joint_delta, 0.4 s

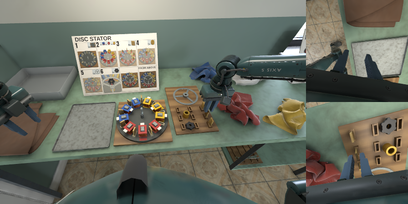R joints 103 53 -122 99 -85 68 43, 463 -293 69, 0 0 -100, 1 100 0, 16. L joints 91 77 -91 114 -90 90 -75, 393 364 148, 1 0 -100, 93 -37 1, 41. Torso joints 380. Base. Camera 109 -9 508, 69 -7 -72, -11 -99 0

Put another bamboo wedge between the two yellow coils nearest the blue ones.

R494487477493494474506484 B500500500
